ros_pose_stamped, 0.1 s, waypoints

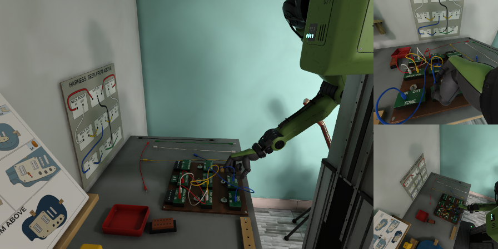R 250 -184 861, 39 47 -79, 79 -61 3, 0, tips 16 36 106, 19 54 108, 6 45 63, -10 43 56. Base. Camera 490 572 1412, -8 -92 -38, -100 9 -2
pose: {position: {x: 0.2499, y: -0.1836, z: 0.8614}, orientation: {x: -0.846, y: -0.425, z: -0.296, w: 0.129}}
gripper: {position: 0.0000}
thumb: {thumb_x: 0.0160, thumb_y: 0.0359, thumb_z: 0.1062}
index: {index_x: 0.0188, index_y: 0.0544, index_z: 0.1080}
middle: {middle_x: 0.0064, middle_y: 0.0448, middle_z: 0.0625}
ring: {ring_x: -0.0102, ring_y: 0.0430, ring_z: 0.0555}
base: {forward: 0.0000, left: 0.0000, turn_left: 0.000}

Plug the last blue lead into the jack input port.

pose: {position: {x: 0.2496, y: -0.1836, z: 0.8620}, orientation: {x: -0.845, y: -0.426, z: -0.295, w: 0.132}}
thumb: {thumb_x: 0.0180, thumb_y: 0.0462, thumb_z: 0.1011}
index: {index_x: 0.0209, index_y: 0.0446, index_z: 0.1021}
middle: {middle_x: 0.0064, middle_y: 0.0448, middle_z: 0.0627}
ring: {ring_x: -0.0102, ring_y: 0.0444, ring_z: 0.0551}
base: {forward: 0.0000, left: 0.0000, turn_left: -0.001}
